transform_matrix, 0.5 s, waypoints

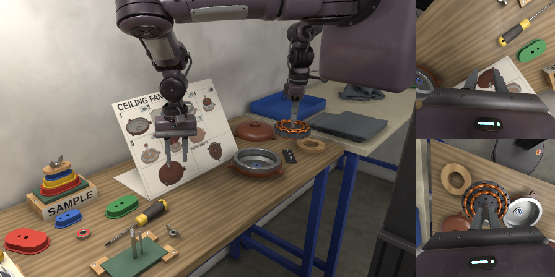R 365 -230 158, 0 0 -100, -41 91 0, 14. L 454 240 130, 0 0 -100, 59 81 0, 34. Base. Camera -214 796 577, 64 -65 -41, -71 -70 1
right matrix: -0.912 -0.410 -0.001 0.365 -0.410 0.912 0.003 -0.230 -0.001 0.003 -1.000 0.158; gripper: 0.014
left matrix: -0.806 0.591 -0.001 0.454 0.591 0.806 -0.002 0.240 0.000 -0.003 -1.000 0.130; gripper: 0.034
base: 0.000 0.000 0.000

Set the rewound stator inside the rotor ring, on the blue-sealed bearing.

right matrix: -0.856 -0.517 0.000 0.387 -0.517 0.856 0.002 -0.080 -0.001 0.002 -1.000 0.163; gripper: 0.000
left matrix: -0.806 0.591 0.001 0.453 0.591 0.806 -0.003 0.240 -0.002 -0.002 -1.000 0.131
